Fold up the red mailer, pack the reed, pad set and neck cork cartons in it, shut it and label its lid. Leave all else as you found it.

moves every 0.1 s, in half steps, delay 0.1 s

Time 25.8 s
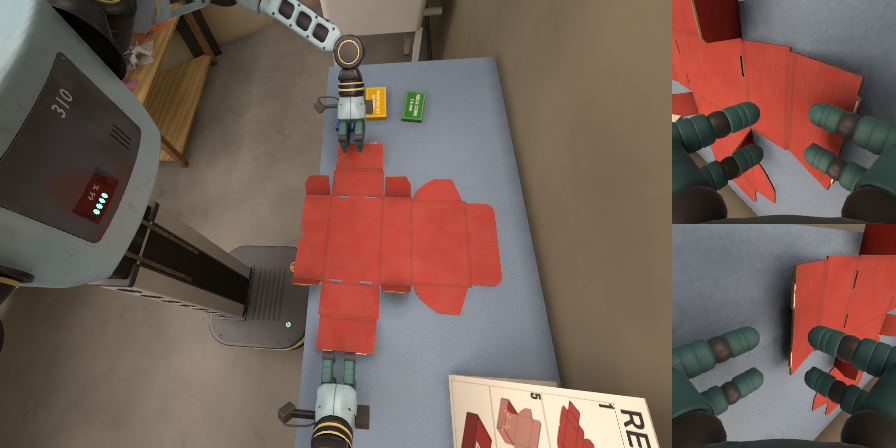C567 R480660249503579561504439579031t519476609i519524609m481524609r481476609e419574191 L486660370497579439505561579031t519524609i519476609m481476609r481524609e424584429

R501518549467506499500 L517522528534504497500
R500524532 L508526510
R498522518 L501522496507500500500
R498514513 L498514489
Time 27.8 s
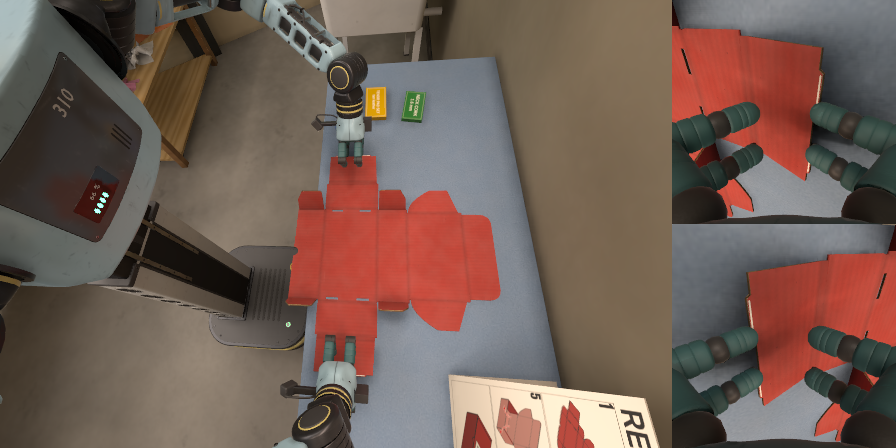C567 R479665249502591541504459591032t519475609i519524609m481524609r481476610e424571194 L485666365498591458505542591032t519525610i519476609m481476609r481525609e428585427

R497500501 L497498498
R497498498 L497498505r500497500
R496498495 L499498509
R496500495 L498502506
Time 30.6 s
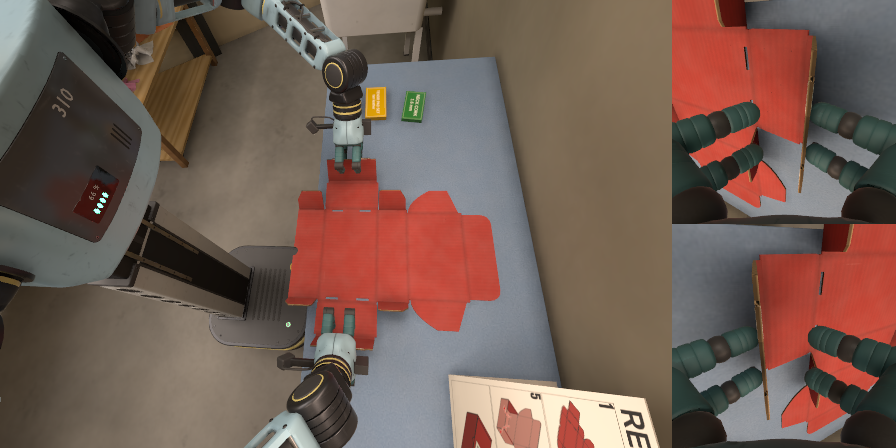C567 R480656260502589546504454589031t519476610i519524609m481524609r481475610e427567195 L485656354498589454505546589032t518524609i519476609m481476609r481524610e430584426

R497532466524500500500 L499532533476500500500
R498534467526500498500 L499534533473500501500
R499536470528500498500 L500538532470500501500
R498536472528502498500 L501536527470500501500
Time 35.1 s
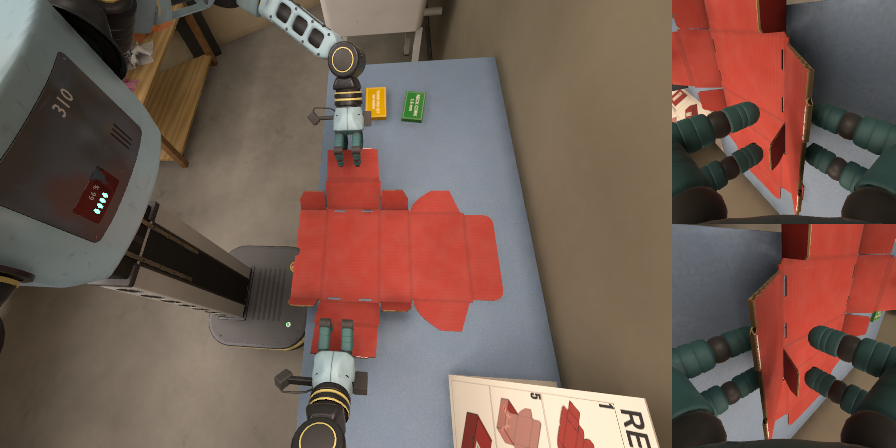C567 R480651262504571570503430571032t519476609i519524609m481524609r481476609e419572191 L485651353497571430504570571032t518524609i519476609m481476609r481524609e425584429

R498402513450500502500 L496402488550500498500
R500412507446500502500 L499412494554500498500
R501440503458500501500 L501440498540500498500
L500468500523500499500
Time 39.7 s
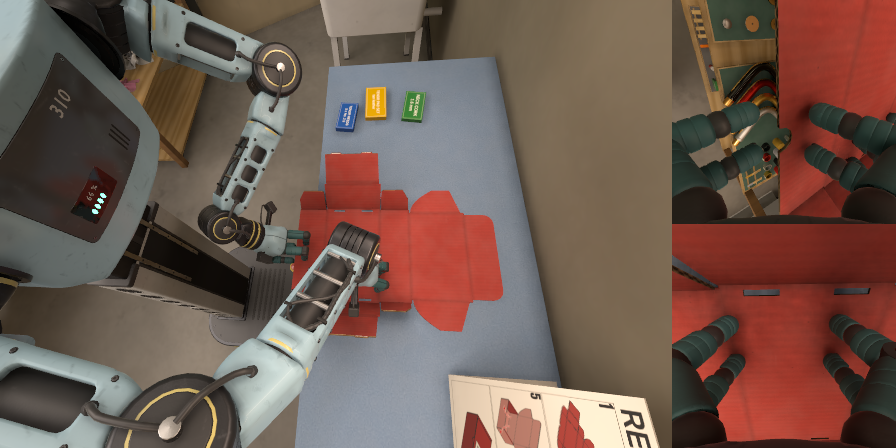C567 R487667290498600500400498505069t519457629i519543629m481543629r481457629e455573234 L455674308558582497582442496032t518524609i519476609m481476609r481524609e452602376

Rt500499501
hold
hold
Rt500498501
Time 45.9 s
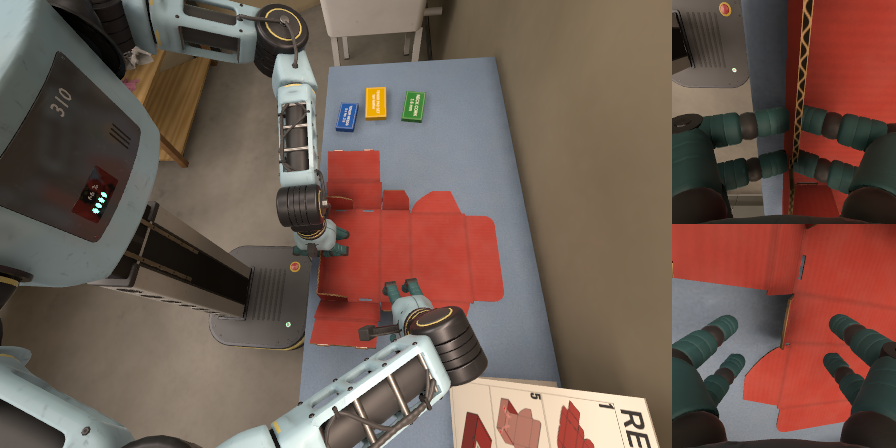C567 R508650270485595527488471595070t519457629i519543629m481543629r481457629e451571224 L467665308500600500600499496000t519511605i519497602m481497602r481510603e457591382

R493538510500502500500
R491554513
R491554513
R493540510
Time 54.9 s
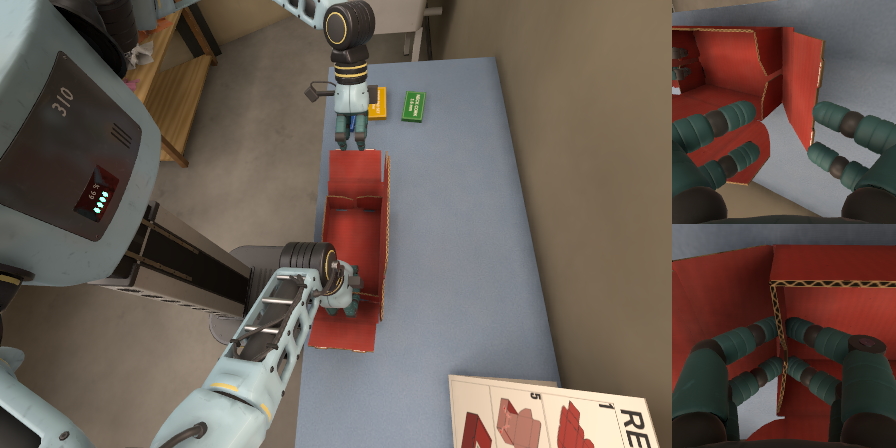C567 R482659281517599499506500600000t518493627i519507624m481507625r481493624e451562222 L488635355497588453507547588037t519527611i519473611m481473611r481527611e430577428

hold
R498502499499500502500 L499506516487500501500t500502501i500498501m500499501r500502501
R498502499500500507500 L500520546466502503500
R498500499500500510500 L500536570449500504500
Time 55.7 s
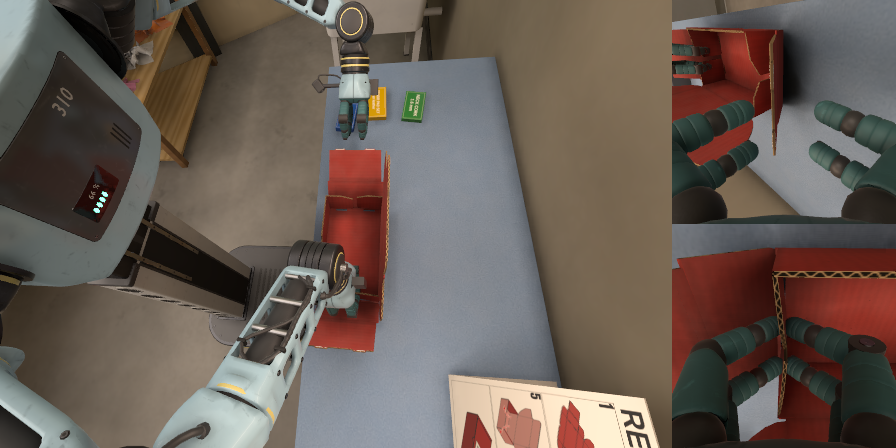C567 R482659281511599499506500600000t518493627i519508625m481507625r481493624e451562222 L488642365494570429505571570040t519528613i519472612m481472612r481528612e423580431

L499584504478500500500
L497570501484500499500
L497544498
L497520498
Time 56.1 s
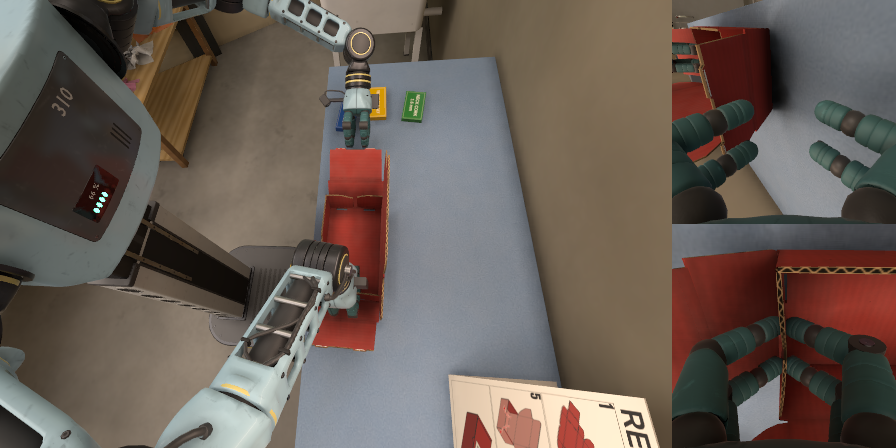C567 R482659281509600499506500600000t518493627i519508625m481507625r481493624e451563223 L489655367494558419505581558041t519529613i519472613m481472613r481528613e425587427

hold
hold
hold
hold
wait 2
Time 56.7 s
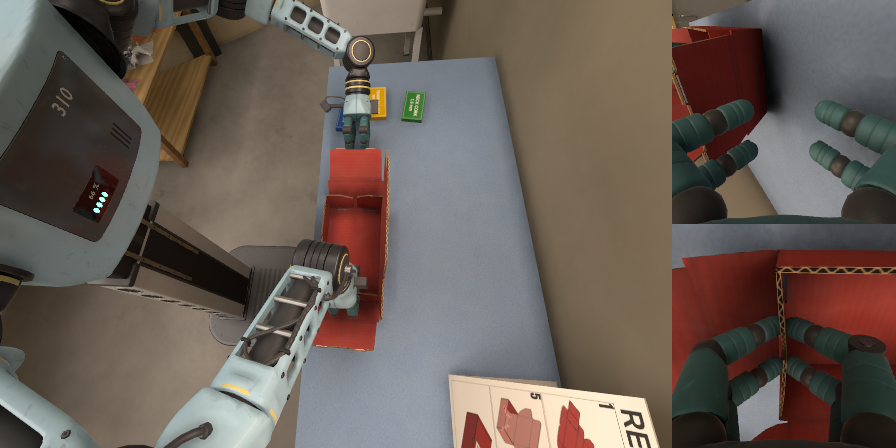C567 R482659281509600499506500600000t518493627i519508625m481507625r481493624e451563223 L488658367494557418505582557041t519529613i519472613m481472613r481528613e426589426

L499498497
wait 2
L499500477
L499500456
L497490437499502502500
L496478432
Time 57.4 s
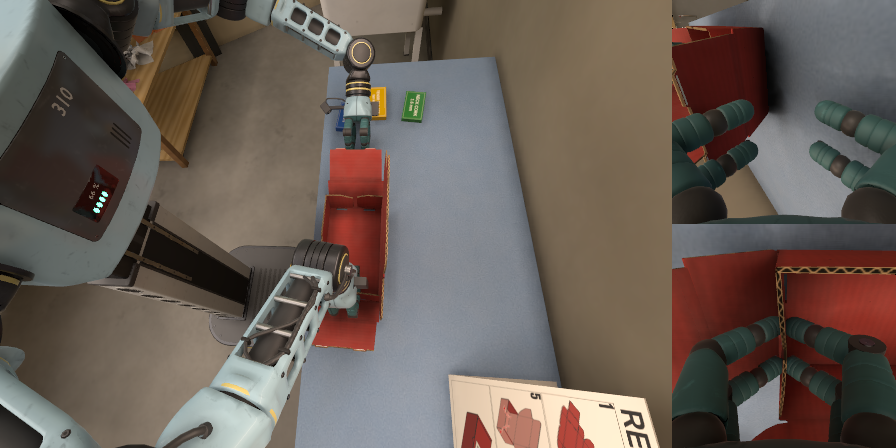C567 R482659281509600499506500600000t518493627i519508625m481507625r481493624e451563223 L489658366494557418505582557041t519529613i519472613m481472613r481528613e426589426

L494468431
L493464429
L494470428e513494495
L493478425
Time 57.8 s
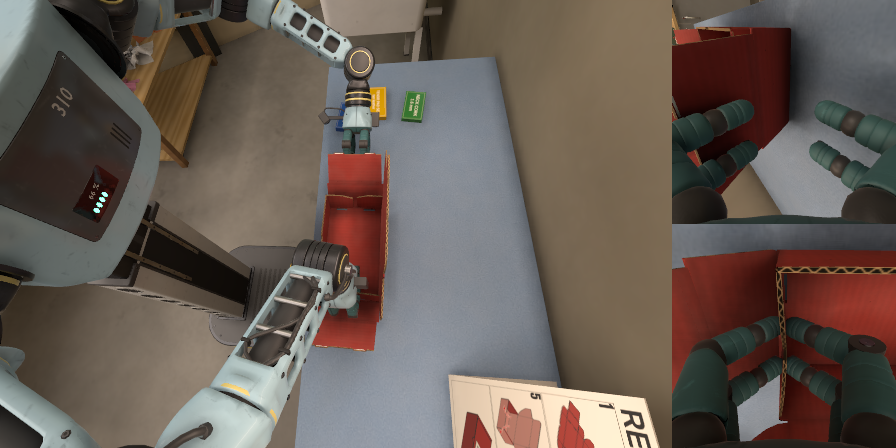C567 R482659281509600499506500600000t518493627i519508625m481507625r481493624e451563223 L488655355493557418505582557041t519529613i519472613m481472613r481528613e427590425

L493488422501500498500
L494494421506500499500
L493504422513500499500
L493512429523500499500
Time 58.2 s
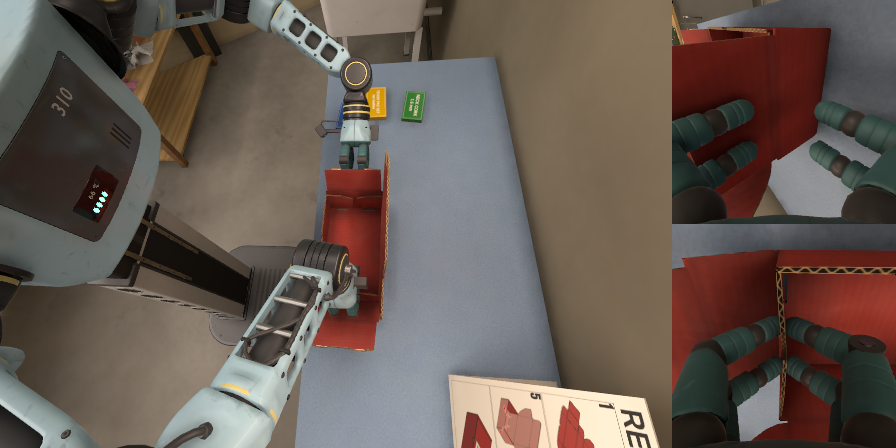C567 R482659281509600499506500600000t518493627i519508625m481507625r481493624e451563223 L487651341493558419505582558041t519529613i519472613m481472613r481528613e430590423

L492518444537500496500
L495520461549500495500
L496520473557500495500e555468470
L497522483561498496500
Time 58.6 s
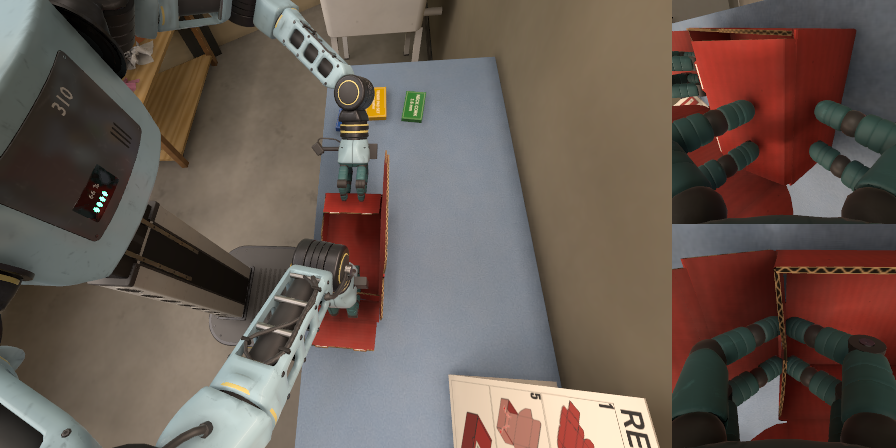C567 R482659281509600499506501600000t518493627i519508625m481507625r481493624e451563223 L486654332494571430506571570040t519529613i519472612m481472612r481528613e436589419

L498522489562498494500m500499501
L500522493562498494500i500499501
L501522496562500494500
L499524497562500494500
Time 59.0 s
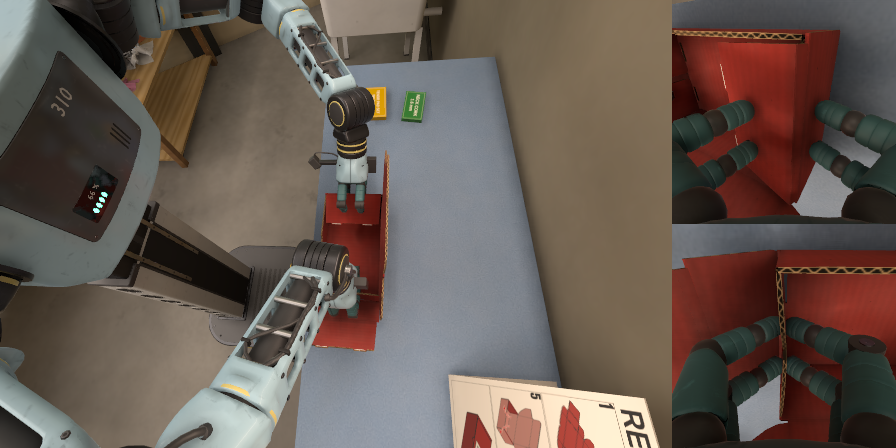C567 R482659281509600499506500600000t518493627i519508625m481507625r481493624e451563223 L486658330496590457507544590040t519529613i519472612m481471613r481528613e445584413

L501530498559500495500
L501534498554500496500
L500536500541498497500
L497534501528500498500
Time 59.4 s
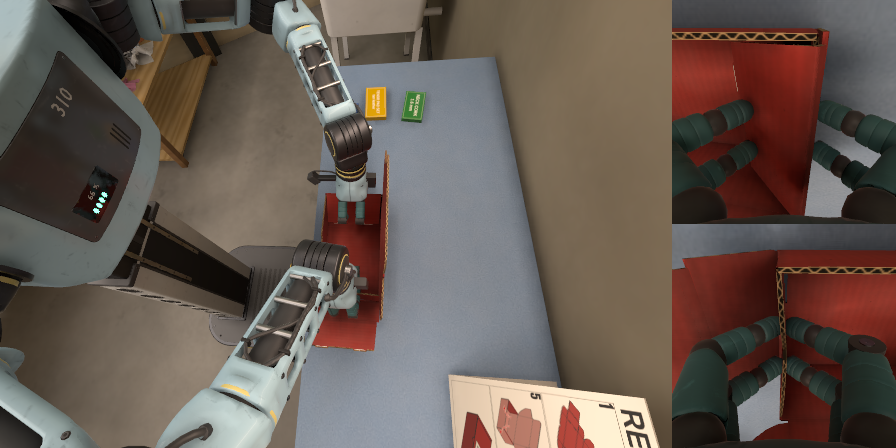C567 R482659281509600499506500600000t518493627i519508625m481507625r481493624e451563223 L486663331499599488508512599041t519529613i519471613m481471613r481528613e453584402

L497524501
hold
hold
L497502501m500500499
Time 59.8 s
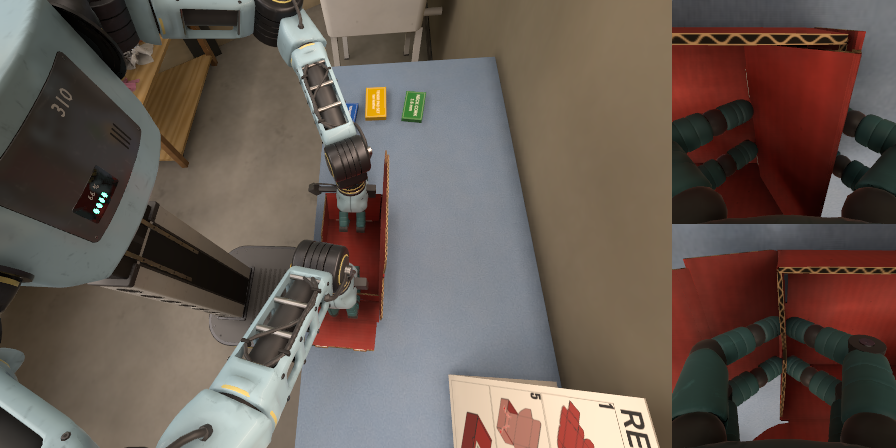C567 R482659281509600499506500600000t518493627i519508625m481507625r481493624e451563223 L486667331500600500508500600041t519529613i519471613m481471613r481529613e455585396

hold
hold
Lt500497497
L499500502
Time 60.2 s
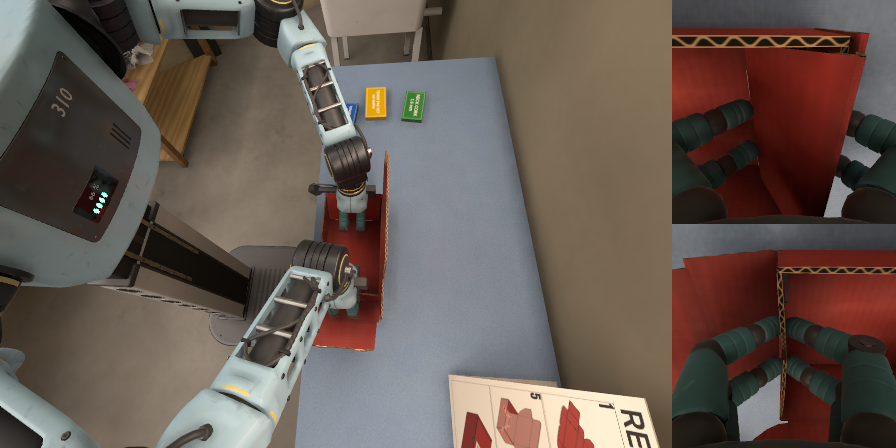C567 R482659281509600499506500600000t518493627i519508625m481507625r481493624e451563223 L486667331500600500508500600041t519529613i519471613m481472612r481529613e455585396

Lt500497499i500505498m500505498r500495498e504494498
Lt500492497i500515493m500515493r500485493
Lt500487494i500523487m500522487r500478487
Lt500486493i500522487m500521487r500478486
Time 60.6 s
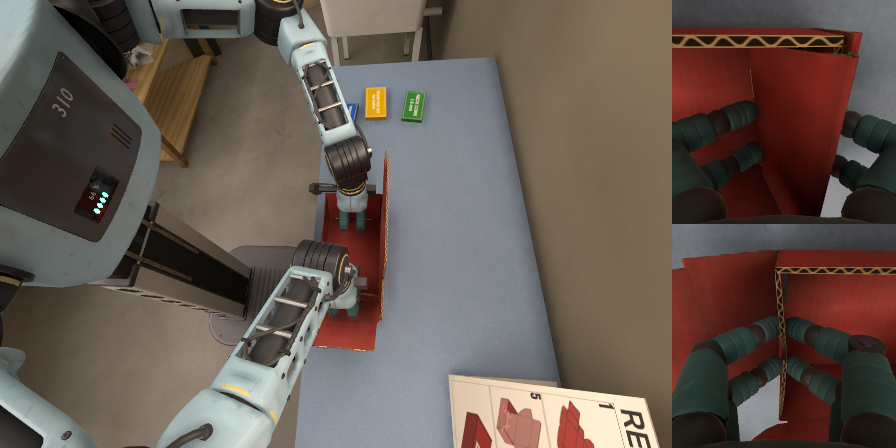C567 R482659281509600499506500600000t518493627i519508625m481507625r481493624e451563223 L486667332500600500508500600030t519524610i519478610m481479609r481524611e455585396

Lt500486490i500518486m500517488r500478483
L498500499t500488493i500513491m500513492r500482487
L499500502r500485489
L498500503m500510493r500487491
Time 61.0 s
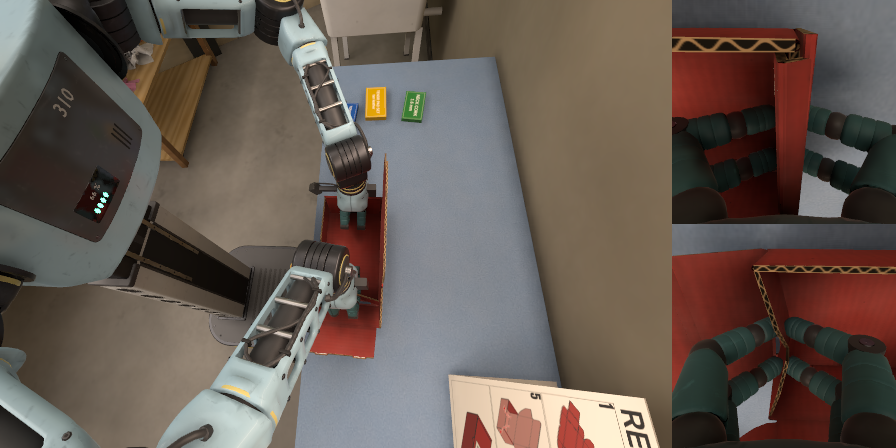C567 R482659281509600499506500600000t518492627i519507625m481507624r481492624e451563222 L486668332500600500508500600007t519513606i519489605m481490605r481513605e455584396

L499500504t500494495r500489492
L498500506r500489493
L500502507t500496496
L499502509
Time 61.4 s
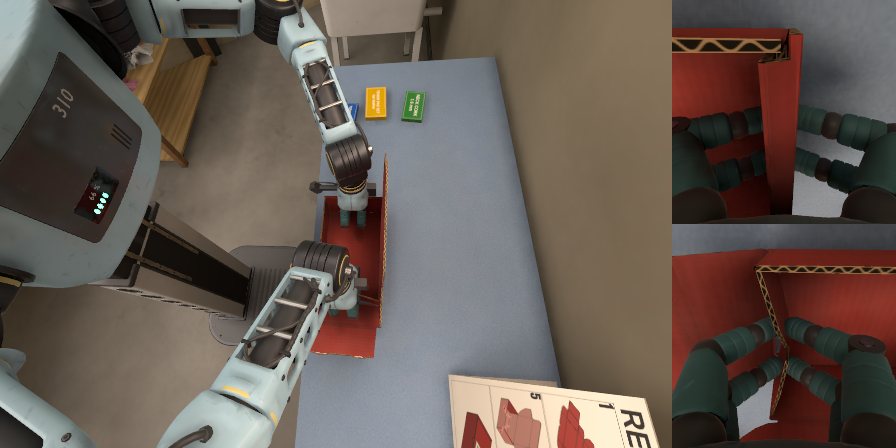C567 R482659281509600499506500600000t518492627i519507625m481507624r481493624e451563222 L487668333500600500508500600005t519511605i519490605m481490605r481511604e455584397

Lr500491494
L498502506
hold
L498500503
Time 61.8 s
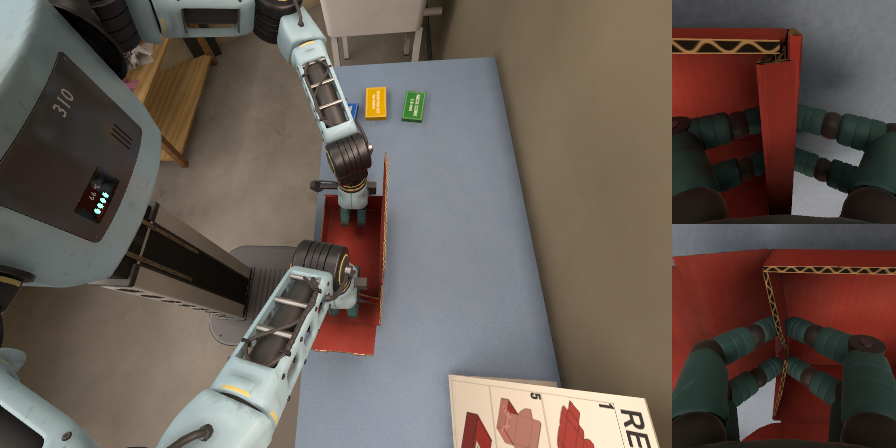C567 R482659281509600499506500600000t518492627i519508625m481507624r481493624e451563222 L487669334500600500508500600004t519511605i519490605m481490605r481510604e455584397

L498500503
hold
hold
Lr500491495
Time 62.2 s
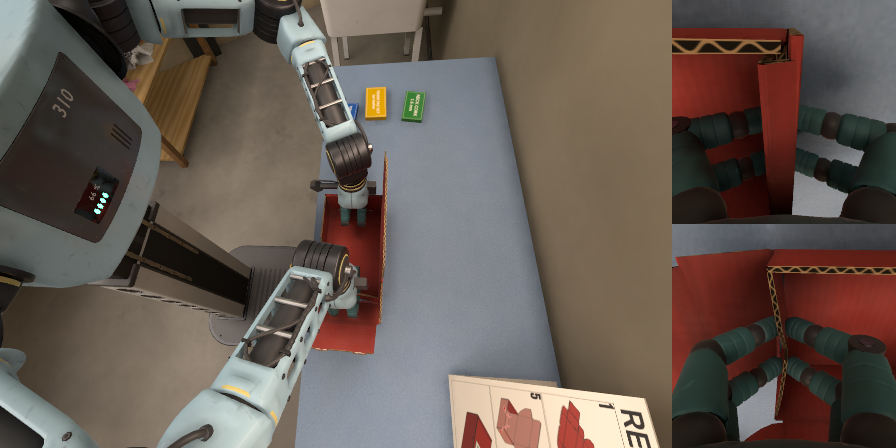C567 R482659281509600499506500600000t518492627i519508625m481507624r481493624e451563223 L487669334500600500508500600004t519511605i519490605m481491605r481510604e455585398

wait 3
Lm500509492
L496498502
Lr500492495
hold
hold
L499506502i500507493m500508493r500493496
L499514502t500499498i500504496m500505496r500496499
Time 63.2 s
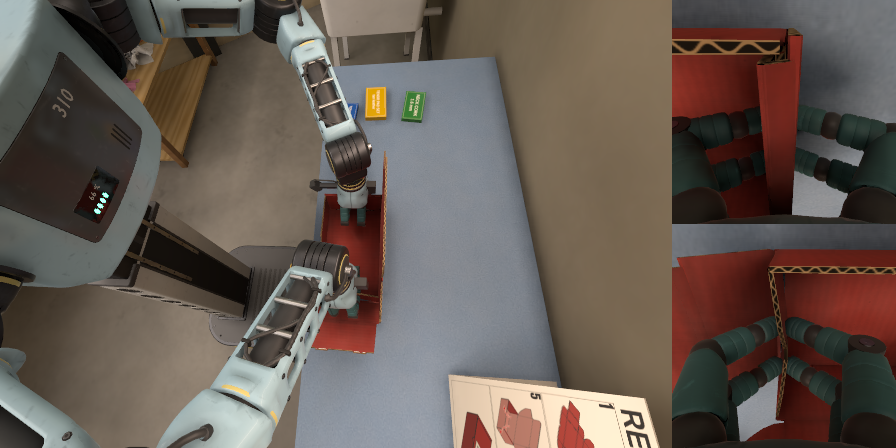C567 R482659281509600499506500600000t518492627i519508625m481507624r481493624e451563223 L486669335500600500508500600004t519511605i519490605m481491605r481510604e454585398

L497520501t500501499i500502497m500503497r500499500
L498520499t500502500i500501499m500502499r500500501
L498522499i500499500m500500499r500501502
L499524502i500498501m500499501
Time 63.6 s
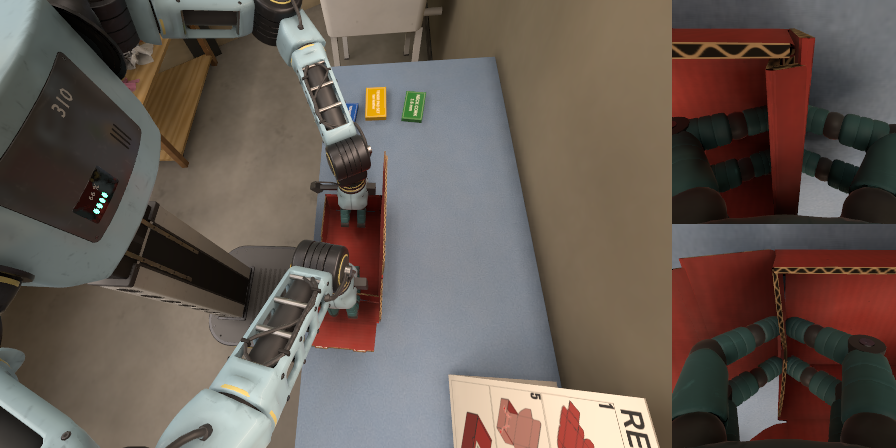C567 R482659281509600499506500600000t518492627i519508625m481507624r481493624e451563223 L486671334501600500508500600007t519513606i519490604m481491604r481512605e454586397

L499522502t500501500i500497502m500498502r500500501
L499522502t500497500i500503500m500502502r500496500
L499522502i500503500m500503500r500495498
hold
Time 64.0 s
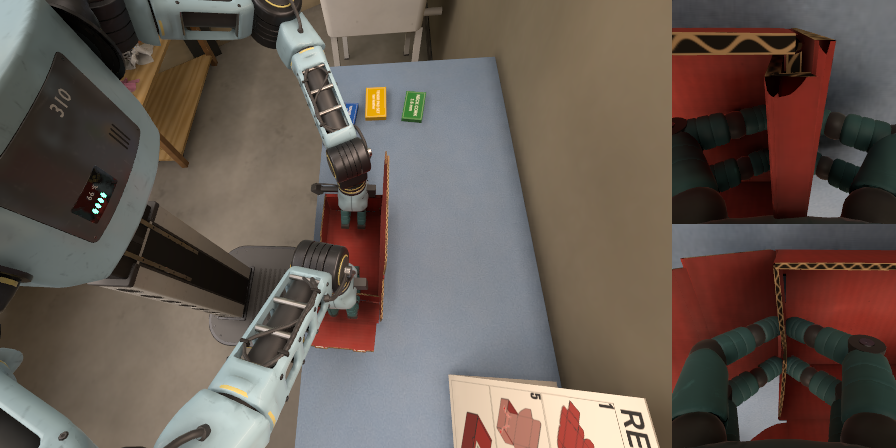C567 R482659281509600499506500600000t518493627i519508625m481507624r481493624e451563223 L487672334501600500508500600009t519513606i519488606m481489605r481513607e454586397

R499502502
Lm500502500
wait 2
Rt500473504i500527504m500521504r500479504 L497512501t500496498i500504498m500505497r500493496
Rt500475504i500519504m500520504r500481504 L497508501t500495497i500506497m500507496r500491495
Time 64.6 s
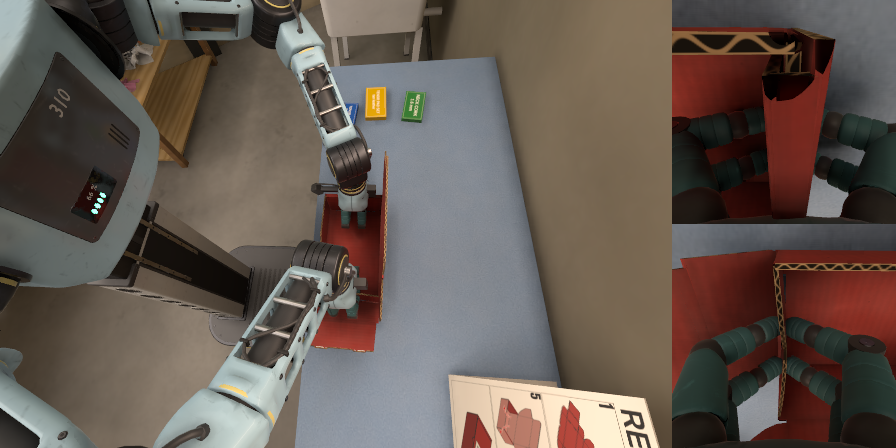C567 R482659281509600499506500600000t518493627i519508625m481507624r481493624e451563223 L487673334501600500508500600006t519512607i519490605m481491606r481512607e454587396

Rt500484502i500509501m500511502r500490502 L498506499
R500494500t500499498i500496497m500501498r500500498
R498470499m500495497r500505497
R498444499t500502498i500496497r500503497 Lr500491494
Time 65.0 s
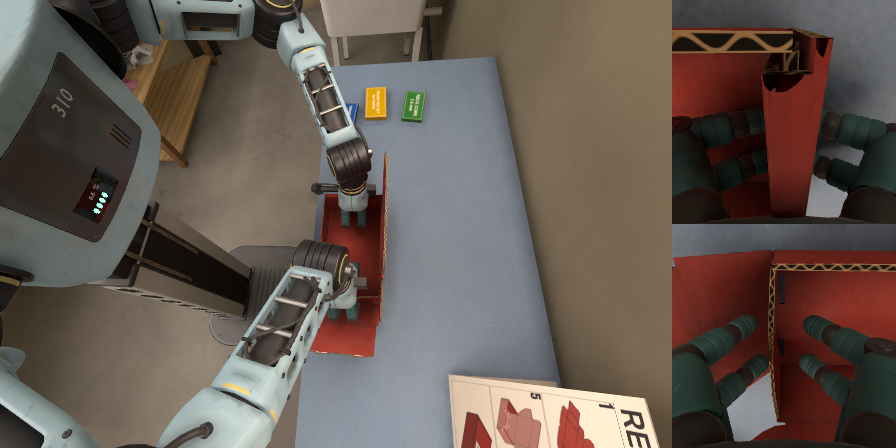C567 R482659281509600499506500600032t518472630i519521627m481521627r481480627e451563223 L487672334501600500508500600004t519511606i519491606m481491606r481511607e454587397

R498424496503500499500t500485497i500520496m500520496r500480496
R499416487509500501500t500495487i500510487m500510487r500491487e475456459
R493416454528500502500t500500484i500507487m500507487r500493487e438466409
R490418418550500505500t500507486m500499489
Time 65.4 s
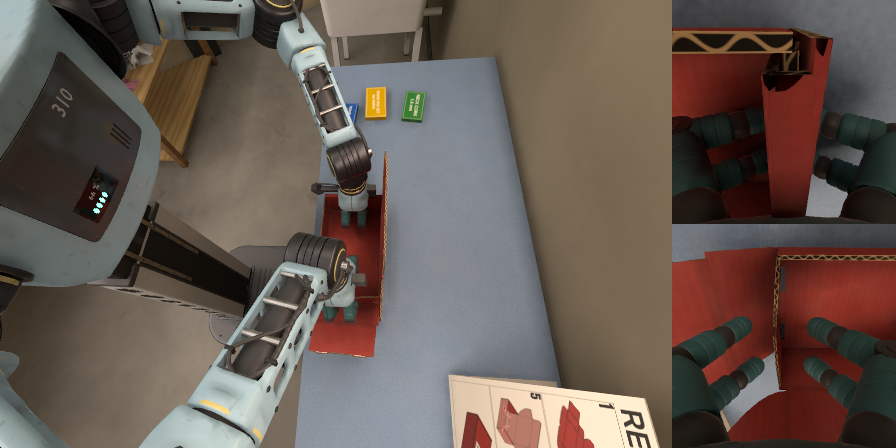C567 R482651281509600500506500600041t518468627i519525624m481525624r481475624e449558219 L487672334501600500508500600004t519511606i519491606m481491606r481511607e454586397

R489432386569500509500t500500498i500498498m500498498r500501498
R494448375580500511500t500501497i500500498m500500497r500500498
R498468404563500507500t500503498i500496498m500496498r500504498
R502484443t500502497i500500498m500500498r500500498
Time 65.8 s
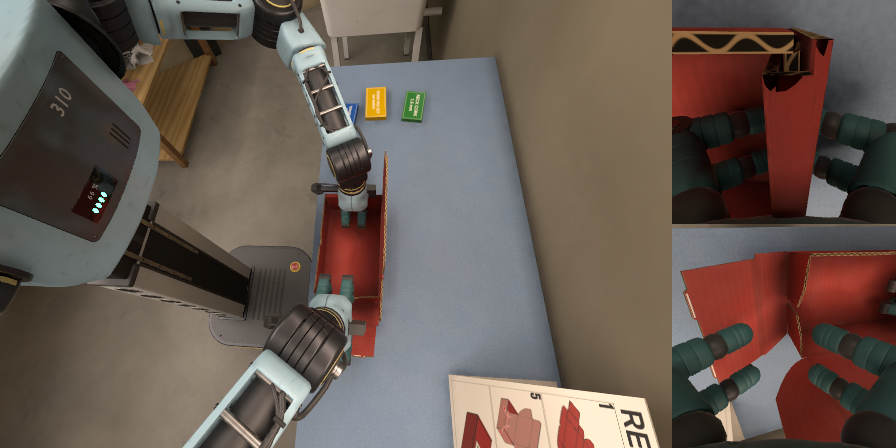C567 R480637266505595532506468594040t519471614i519527613m481527613r481473613e429558196 L487672334501600500508500600004t519511606i519491606m481491606r481511607e454586397

Rt500503499i500496498m500496498r500504498
Rt500499500i500502500m500502500r500498500
hold
Rt500499500
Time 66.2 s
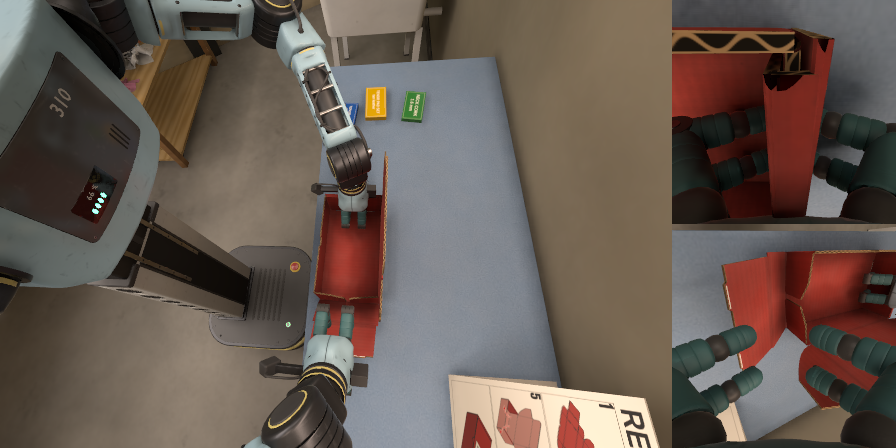C567 R481635260504588547507453588034t519474611i519525611m481525611r481475611e420561191 L487672334501600500508500600004t519511607i519491606m481491606r481511607e454586396

R496508481512500501500t500498501i500503501m500503501r500497501
R492520444534498499500m500502501
R492540417553498497500r500499501
R492558409559500495500i500501501m500501501r500499501
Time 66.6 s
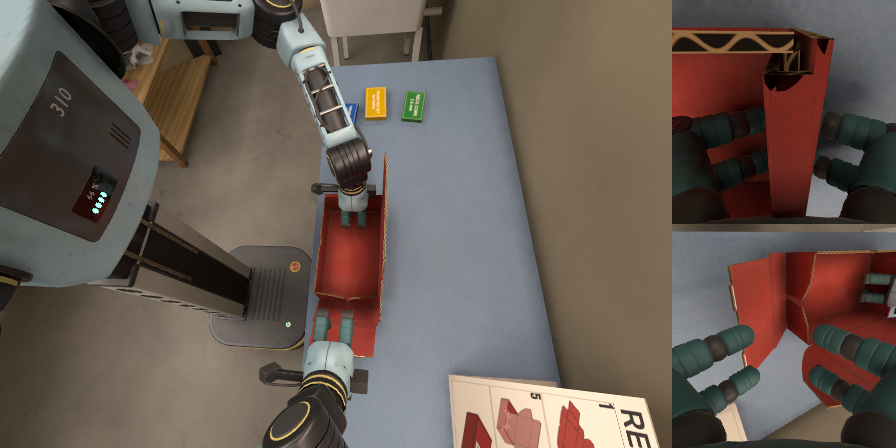C567 R480636257503585552507448585039t519472612i519527612m481527612r481473612e418563190 L487672334501600500508500600004t519511607i519491606m481491606r481511607e454586396

R495574426551502493500
R498588457538502494500
R499596480528500495500
R499600497521500497500
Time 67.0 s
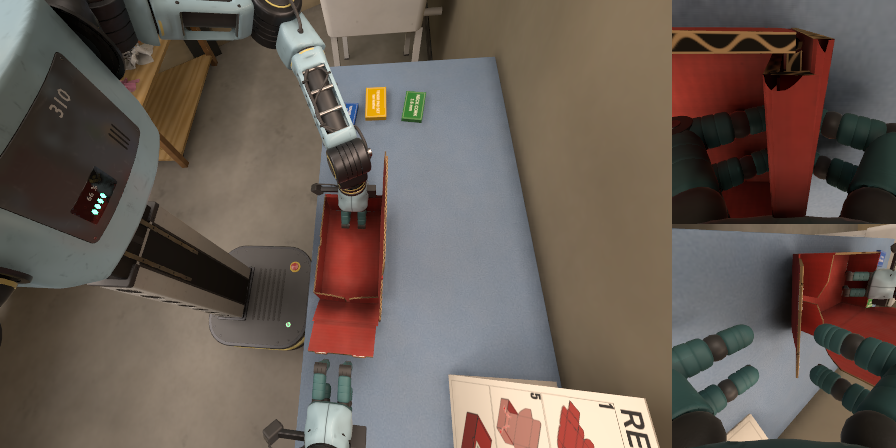C567 R479646245505566575505425566040t519472612i519528613m481528613r481472612e412571188 L487672334501600500508500600004t519511607i519491606m481491606r481511607e454586397

R499584512516500499500e525566527
R500556532e513554521
R499520550e502534511
R503488560e496514502
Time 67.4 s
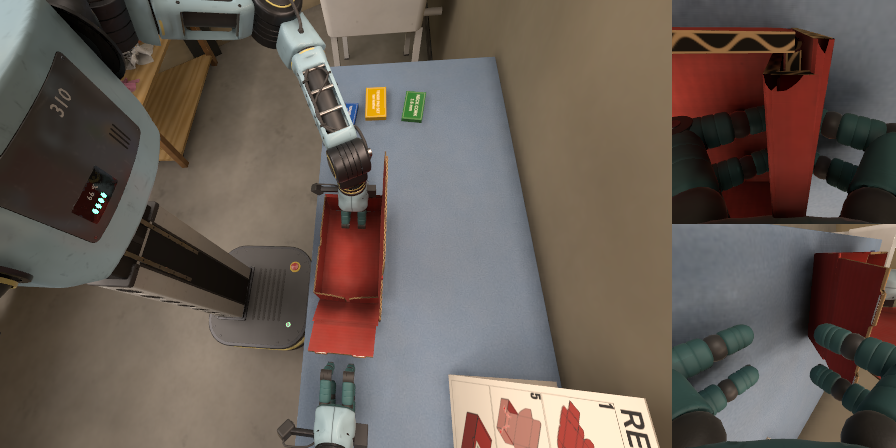C567 R479660246505558582504418558040t519472612i519528613m481528613r481472612e417581192 L487672334501600500508500600004t519511607i519491606m481491606r481511607e454586397

R503468563
R505458564
R504458566
R504462568501500498500
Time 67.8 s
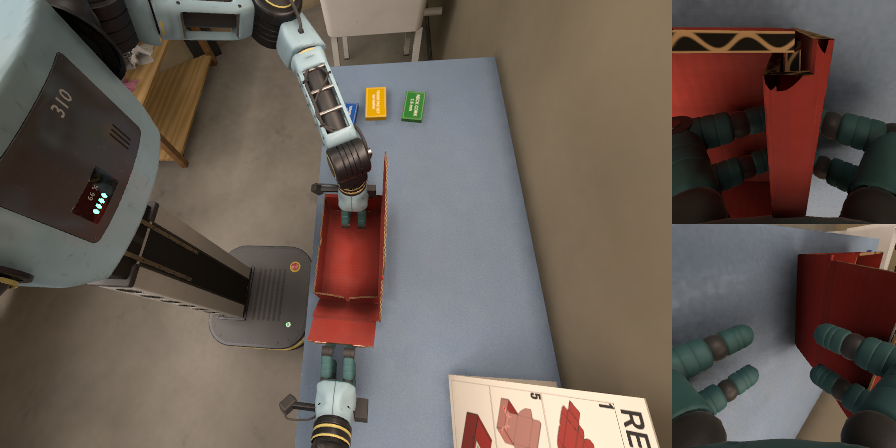C567 R480657256506558581504418558040t519472612i519528613m481528613r481472612e416582192 L487672334501600500508500600004t519511607i519491606m481491606r481511607e454587397

R503468570
R504478573
R504486575500500500500
R504496575497500501500
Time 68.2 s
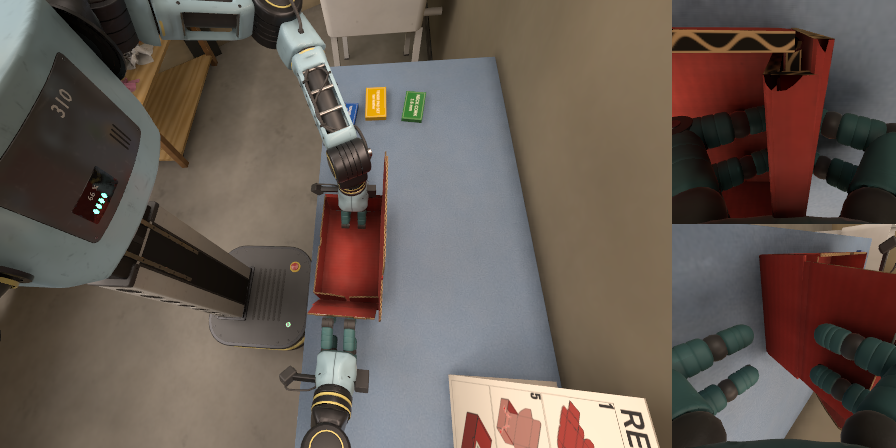C567 R481652265506558582504418557040t519472612i519528613m481528613r481472612e418581193 L487672334501600500508500600004t519511607i519491606m481491606r481511607e454587397

R504504573490500500500e540496523
R503512567477500501500
R502518557464500502500
R501520542452500503500
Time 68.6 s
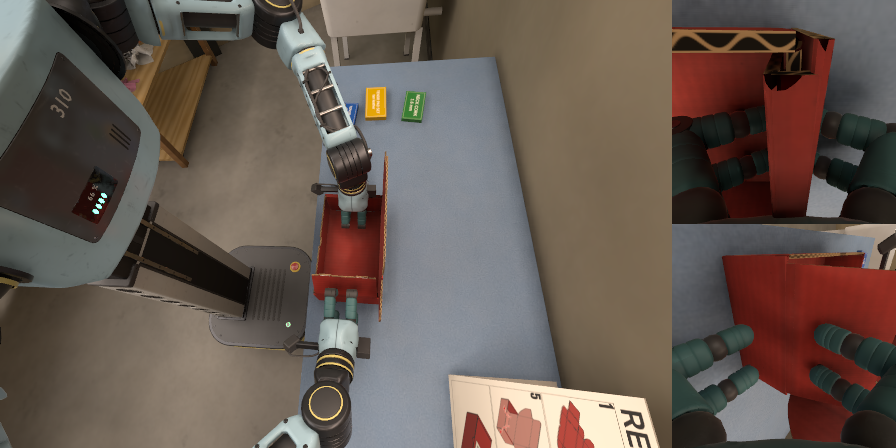C567 R482652278505561579504421561040t519472612i519528612m481528612r481472612e424581196 L487672334501600500508500600004t519511607i519491606m481491606r481511607e454586397

R500522529444500503500
R500522517442500504500e574430551
R500522510440500503500
R501522506439500504500m500502501
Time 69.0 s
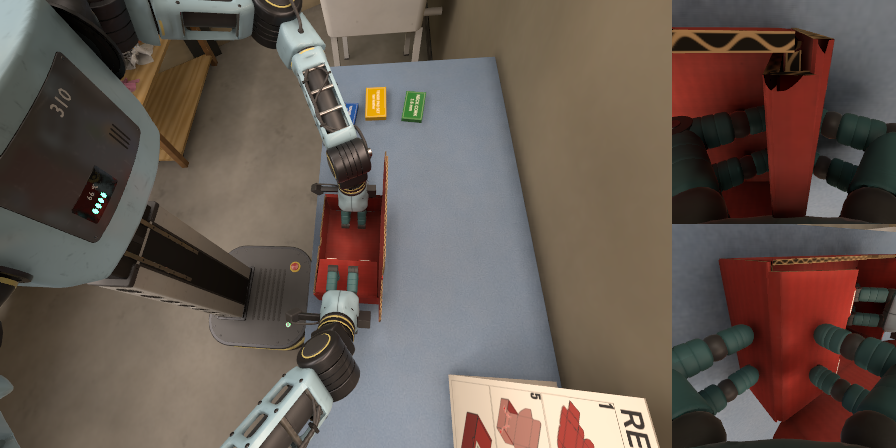C567 R482655284504578563506437578040t519472612i519528612m481528612r481472612e435573202 L487672334501600500508500600004t519511607i519491606m481491606r481511607e454586396

R502522501437500503500
R502524501437500503500e561474585
R503528499440500503500m500501501e552494584
R500532500444502503500e547504588
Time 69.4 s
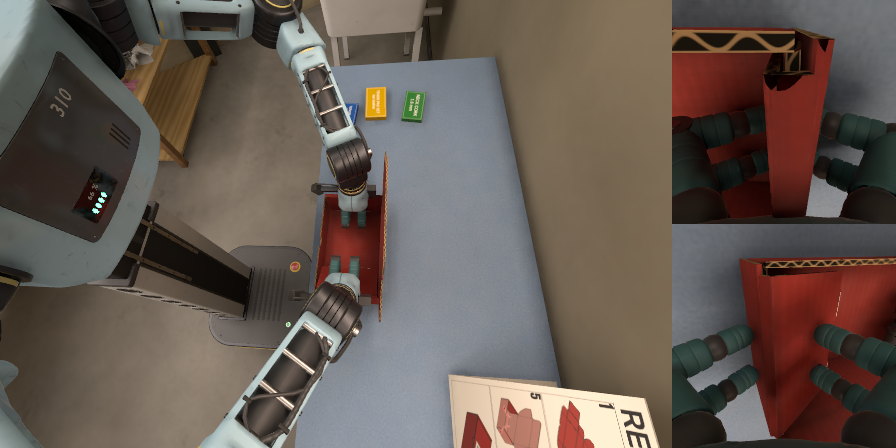C567 R482660284502595530507470595040t519472612i519528612m481528613r481472612e446565214 L487672334501600500508500600004t519511607i519491606m481491606r481511607e454586396

R500536500456502501500
R498536499468500500500
R498528499481500499500 Lt500496498i500506495m500507495
R498518499
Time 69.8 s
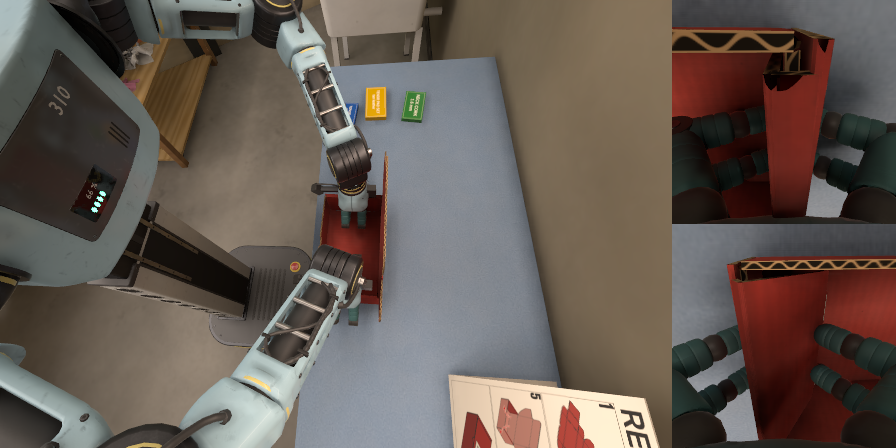C567 R482665283500600504507496600040t519472612i519528612m481529613r481472612e453566226 L487672334501600500508500600004t519511607i519491606m481491606r481511607e454586396

hold
hold
Rm500499499
hold
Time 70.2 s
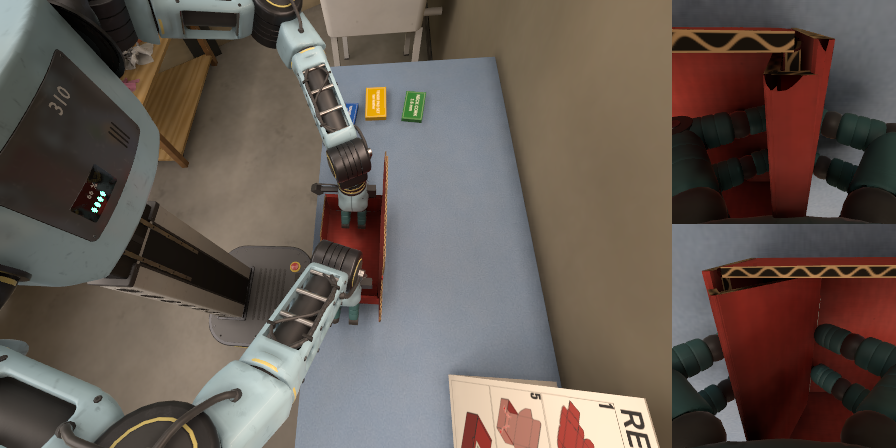C567 R482668283500600500508500600040t519472612i519528613m481529613r481472612e454567229 L487672334501600500508500600004t519511607i519491606m481491606r481511607e454586396

hold
Rt500503497m500497497r500503497
Rm500499500
R499500497t500501500r500501500
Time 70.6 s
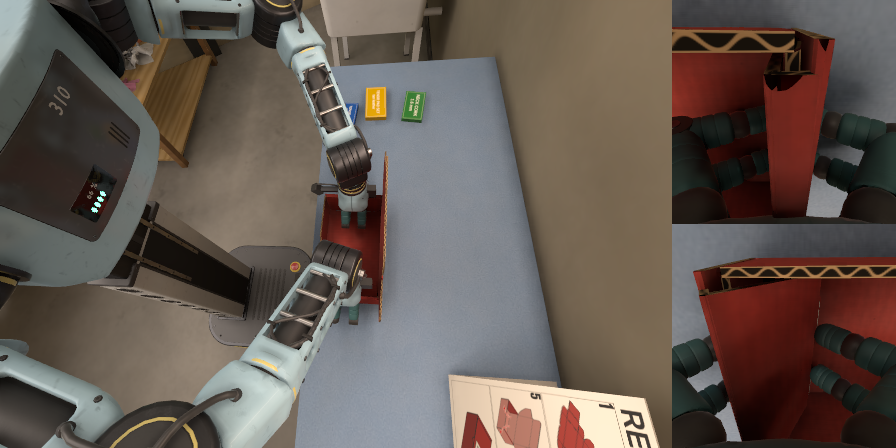C567 R482668283500600500507500600040t519472612i519528613m481528613r481472612e454567229 L487672334501600500508500600004t519511607i519491606m481491606r481511607e454586396

Rt500505499i500489496m500491497r500508498
Rt500510496i500480490m500481490r500517493
Rt500515491i500475484m500476484r500523486
Ri500483489m500483489r500519487
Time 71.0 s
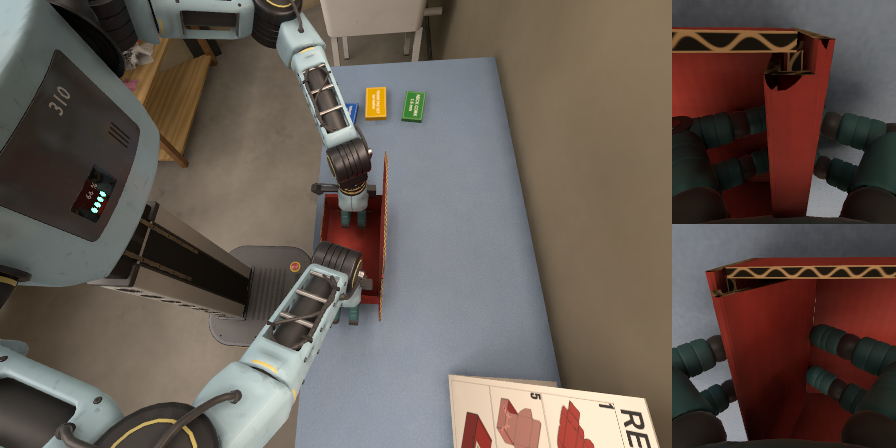C567 R482668283500600500507500600034t519475611i519525612m481525612r481475611e453567229 L487672334501600500508500600004t519511607i519491606m481491606r481511607e454586396

R499500504t500515490i500487490m500487491r500521484
R499500504t500513492i500491494m500491495r500518487
R498500503
R498500503t500509493r500515489
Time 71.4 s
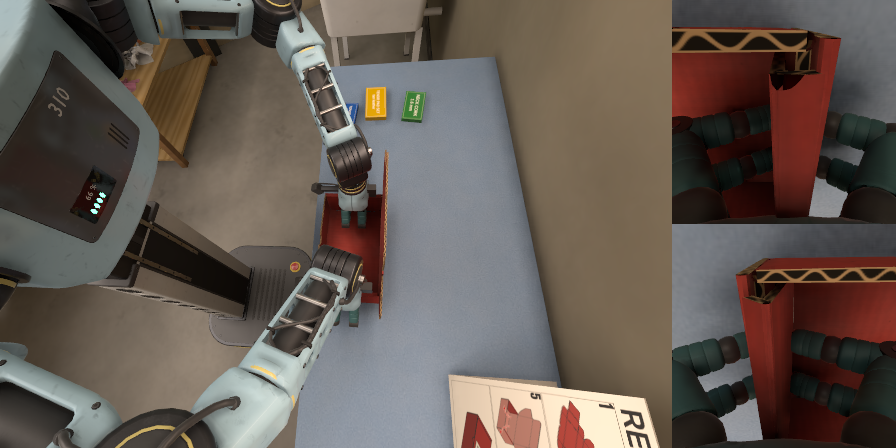C567 R482668281500600500508500600008t519485606i519510604m481510604r481485606e453567228 L487672334500600500508500600004t519511607i519491605m481491606r481511607e454586397

R498500503t500508494i500492494r500513490
R499500502e498512496
R499500502e496516492
R498502499e496520492
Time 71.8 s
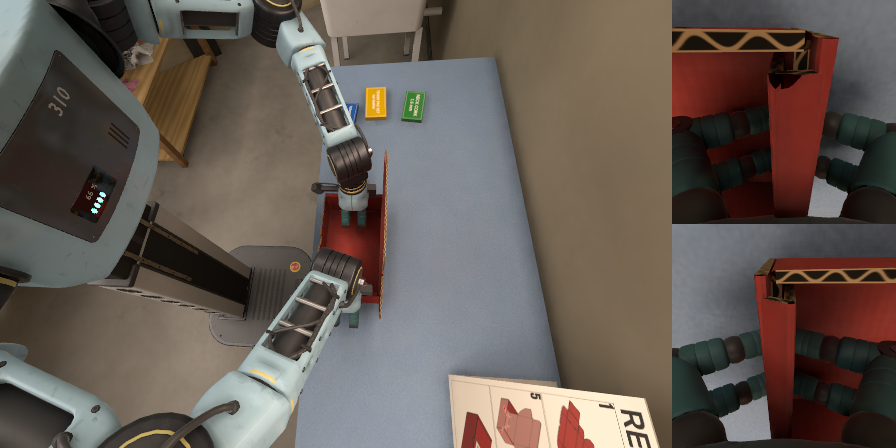C567 R482668280500600500508500600005t519488606i519510605m481510604r481488605e453567227 L487672334500600499508501600004t519511607i519491605m481491606r481511607e454586397

R498502499
R498502499r500511492
Rt500505495
hold
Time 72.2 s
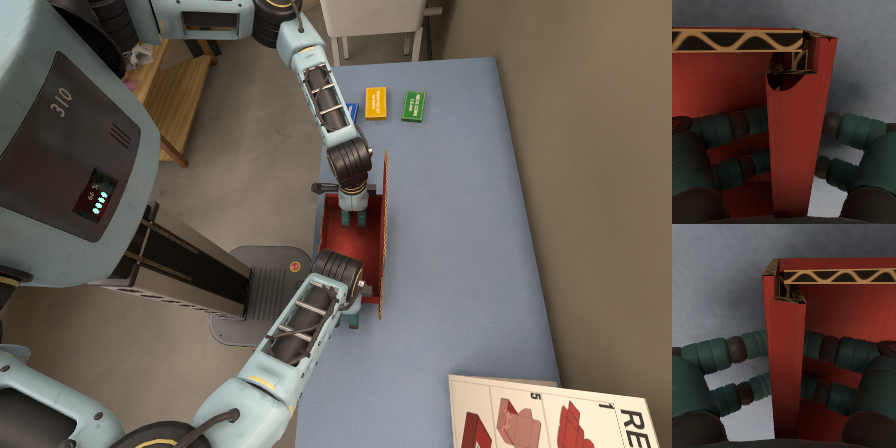C567 R482669280500600500508500600004t519490605i519510605m481509604r481490605e452569225 L487672334500600500508500600004t519511607i519491605m481491606r481511607e454586397

hold
R500506500t500502497i500495496m500496498r500507495
R500514500t500501498i500498498m500498500r500504497
R498520499t500500499i500500499m500500501r500502499
R497522501t500500499i500501500m500501501r500501499
R497524501t500499499i500502501m500502501
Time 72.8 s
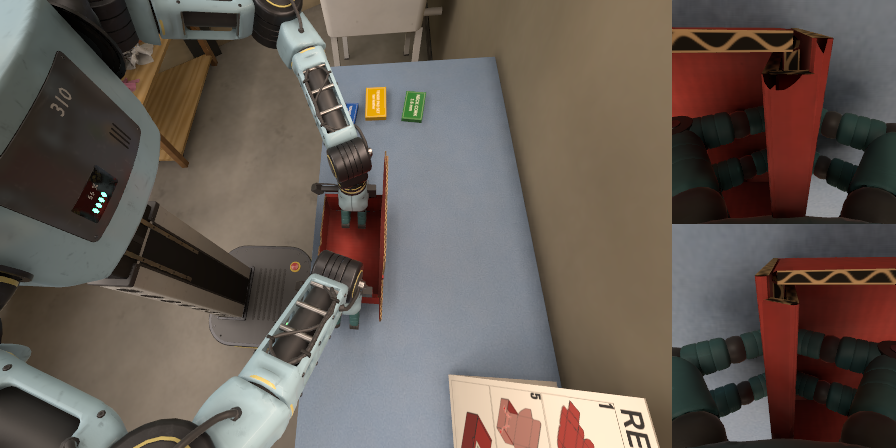C567 R482670280501600500508500600005t519488606i519510605m481510605r481489605e452570226 L487672334500600500508500600004t519511607i519491605m481491606r481511607e454586397

R497526501i500502502m500502501r500500501 L497508501500500500500
R498524499t500501500i500500502m500499501r500502501
R498526499t500503500i500496499m500496499r500504500
R498524499i500496499 L498508499
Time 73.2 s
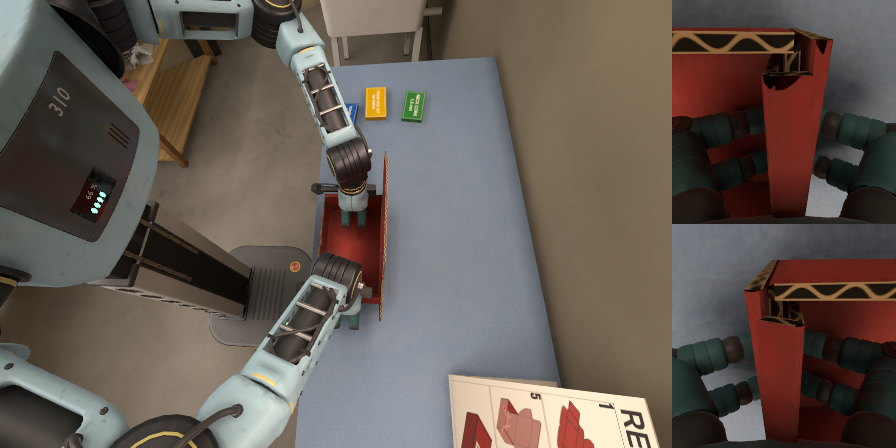C567 R482672280501600500508500600009t519487606i519512606m481512606r481488605e452572226 L487672334501600500508500600004t519511607i519491605m481491606r481511607e454586396

hold
Ri500499500m500498500
Rm500499500
Rr500503499
hold
R498520499t500501500r500502500 L498506499t500498499i500503498m500503498r500495497
